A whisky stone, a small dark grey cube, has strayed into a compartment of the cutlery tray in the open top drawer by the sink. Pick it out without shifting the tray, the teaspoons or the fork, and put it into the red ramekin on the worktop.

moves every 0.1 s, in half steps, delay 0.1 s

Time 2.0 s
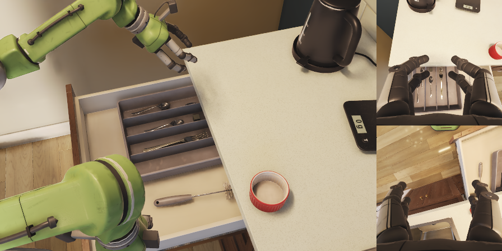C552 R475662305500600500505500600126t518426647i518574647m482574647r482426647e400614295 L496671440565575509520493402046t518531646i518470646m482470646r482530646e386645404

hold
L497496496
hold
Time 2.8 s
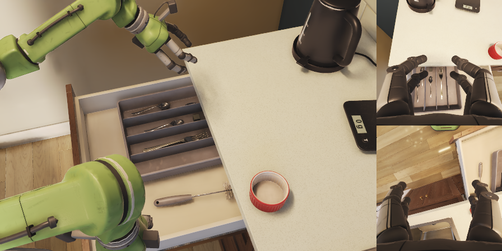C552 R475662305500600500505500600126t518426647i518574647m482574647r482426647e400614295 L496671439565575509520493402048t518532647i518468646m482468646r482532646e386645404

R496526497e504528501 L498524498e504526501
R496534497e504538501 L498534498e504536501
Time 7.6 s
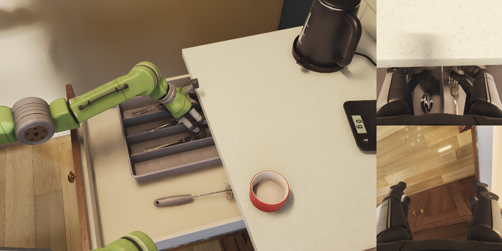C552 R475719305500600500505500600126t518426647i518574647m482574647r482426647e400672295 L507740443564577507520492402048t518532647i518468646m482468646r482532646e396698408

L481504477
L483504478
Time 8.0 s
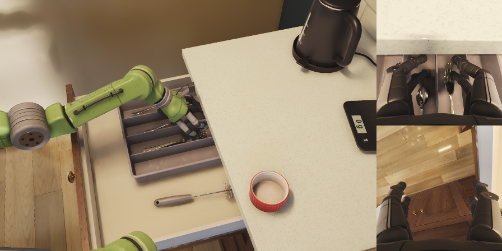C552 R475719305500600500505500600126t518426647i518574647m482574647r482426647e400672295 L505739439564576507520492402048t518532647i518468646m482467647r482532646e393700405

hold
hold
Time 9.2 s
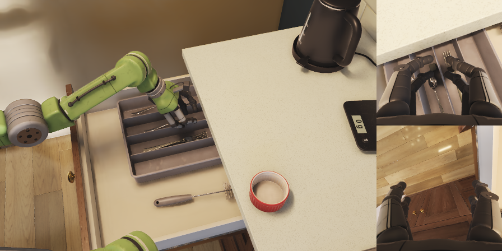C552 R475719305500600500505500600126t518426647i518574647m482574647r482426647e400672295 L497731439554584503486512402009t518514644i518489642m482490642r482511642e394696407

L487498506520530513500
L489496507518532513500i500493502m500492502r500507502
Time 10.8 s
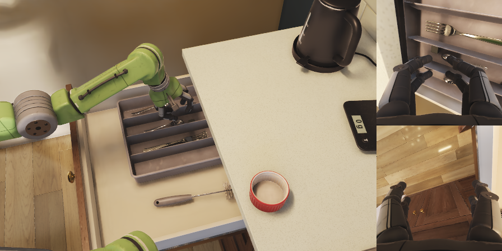C552 R475719305500600500505500600126t518426647i518574647m482574647r482426647e400672295 L489732445529594516413533464027t518521647i518478646m482478646r482522646e401690408

L494498499509512505500
hold
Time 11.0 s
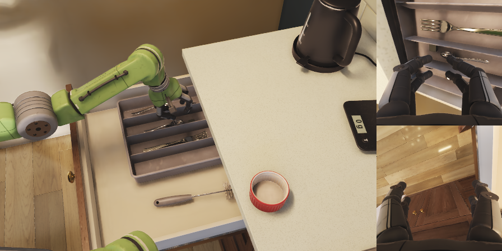C552 R475719305500600500505500600126t518426647i518574647m482574647r482426647e400672295 L488732446527594518409532472027t518521647i518478646m482478646r482522646e401690407

hold
hold
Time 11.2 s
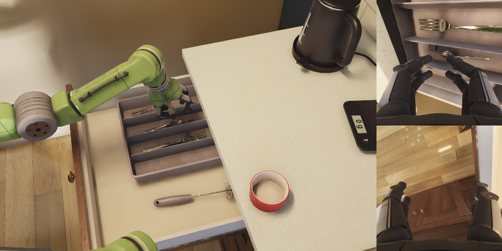C552 R475719305500600500505500600126t518426647i518574647m482574647r482426647e400672295 L488732446527594520408531475027t518521647i518478646m482478646r482522646e401690407

L504506501
L512518504
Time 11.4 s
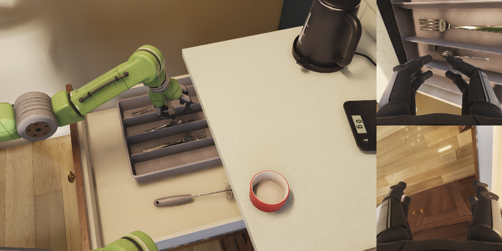C552 R475719305500600500505500600126t518426647i518574647m482574647r482426647e400672295 L488732446527594520408531475027t518521647i518478646m482478646r482522646e401690407

L522530505498500502500
L527536506e529490508
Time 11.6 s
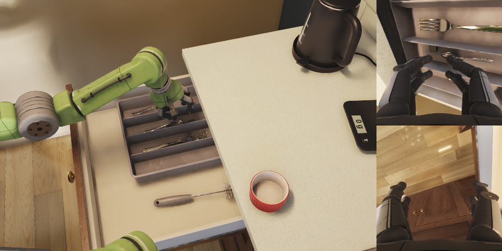C552 R475719305500600500505500600126t518426647i518574647m482574647r482426647e400672295 L491735447526595519408530474027t518521647i518478646m482478646r482522646e403690408

L527538506500500502500
L522536503500500502500
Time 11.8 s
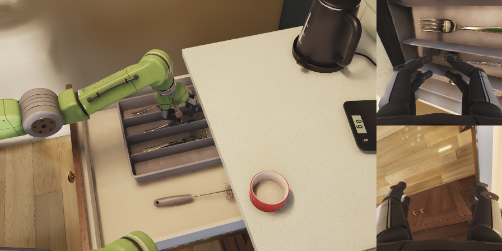C552 R475720305500600500505500600126t518426647i518574647m482574647r482426647e400672295 L494740448525595518408529474027t518521647i518478646m482478646r482522646e406689409

L518522502
L510518501
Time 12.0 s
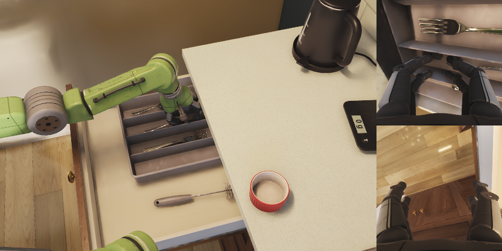C552 R476719305500600500505500600126t518426647i518574647m482574647r482426647e400672295 L496743448524595518408528474027t518521647i518478646m482478646r482522646e408687410

L508514501
L506512501
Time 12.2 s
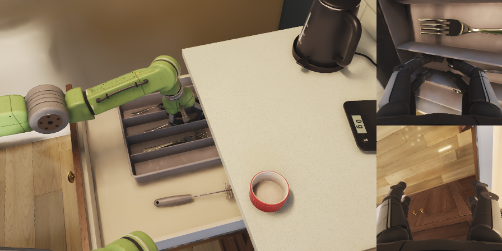C552 R475719305500600500505500600126t518426647i518574647m482574647r482426647e400672295 L497744448524595518408529474027t518521647i518478646m482478646r482522646e409687410

L504506501
hold
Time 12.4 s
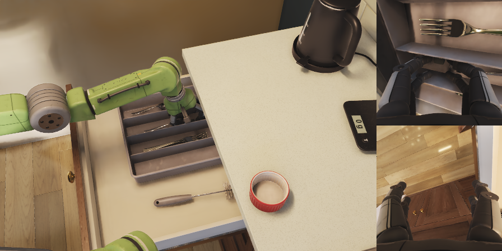C552 R475719305500600500505500600126t518426647i518574647m482574647r482426647e400672295 L498746449524595518408529474027t518521647i518478646m482478646r482522646e410686410

hold
hold
hold
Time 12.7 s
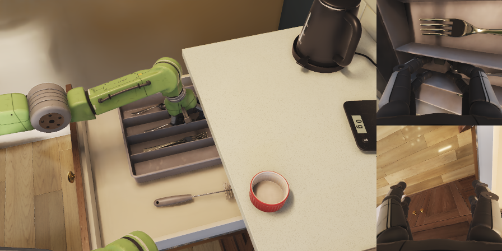C552 R475719305500600500505500600126t518426647i518574647m482574647r482426647e400672295 L498746449525595518408529474027t518521647i518478646m482478646r482522646e410686410

Lt500497500i500503500m500503500r500497500
Lt500495500i500505500m500505500r500495500
Lt500495500
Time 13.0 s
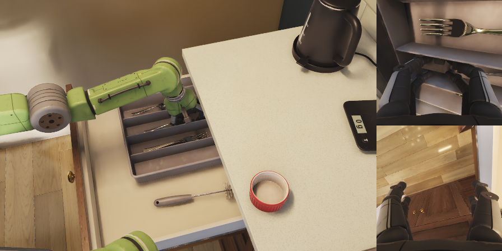C552 R475719305500600500505500600126t518426647i518574647m482574647r482426647e400672295 L498746449525595518408529474024t518520647i518479646m482479646r482521646e410686410

Lt500495500i500505500m500505500r500495500
Lt500498500i500502500m500501500r500499500
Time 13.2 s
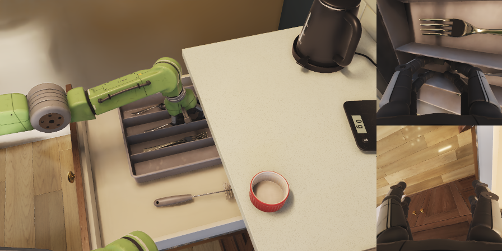C552 R475719305500600500505500600126t518426647i518574647m482574647r482426647e400672295 L498746449525595518408529474020t518518647i518481647m482482646r482517647e410686410

Lt500495498i500507497m500505498r500495498
Lt500492496i500513495m500509496r500491496
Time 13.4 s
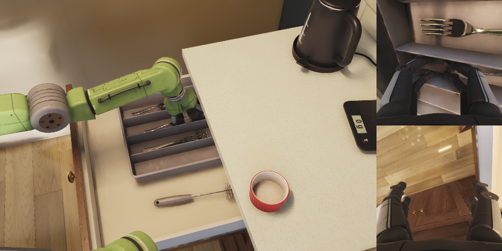C552 R475719305500600500505500600126t518426647i518574647m482574647r482426647e400672295 L498746449525595518408529474019t518517647i518482647m482484646r482515646e410686410

Lt500490495i500514494m500511495r500489495
Lt500491496i500513495m500508497r500492497
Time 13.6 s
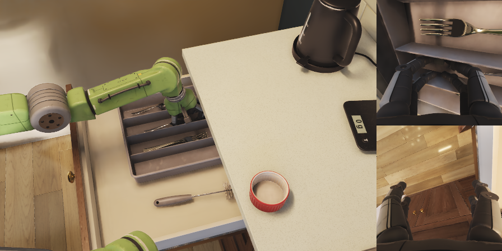C552 R475719305500600500505500600126t518426647i518574647m482574647r482426647e400672295 L498746449525595518408529474017t518516646i518483646m482491643r482509643e410686410

Lt500490497i500514496m500505499r500495499
Li500513496
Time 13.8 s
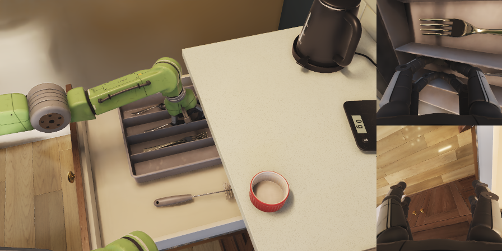C552 R475719305500600500505500600126t518426647i518574647m482574647r482426647e400672295 L498746449525595518408529474017t518516646i518483646m482493643r482507643e410686410

hold
hold
L490488497
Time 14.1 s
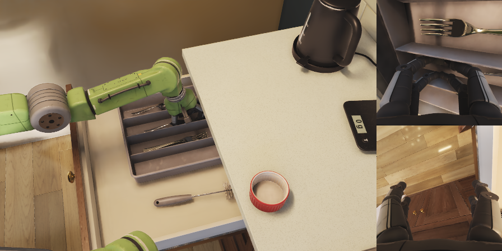C552 R475719305500600500505500600126t518426647i518574647m482574647r482426647e400672295 L498746449525595518408529474017t518516647i518483646m482493643r482507643e410686410

L482476496
L476464495
